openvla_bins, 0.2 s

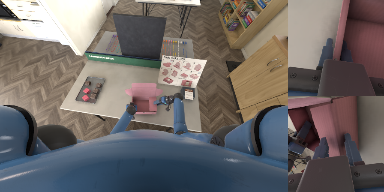R 117 70 905, -68 26 69, 73 31 60, 36. L -118 93 958, -8 -10 99, 100 4 8, 16. Base. Head 0 63. Camera 920, 0 -46 -89

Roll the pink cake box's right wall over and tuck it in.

126 129 131 138 153 124 97 128 128 128 128 128 128 29 128 128 128 128 128
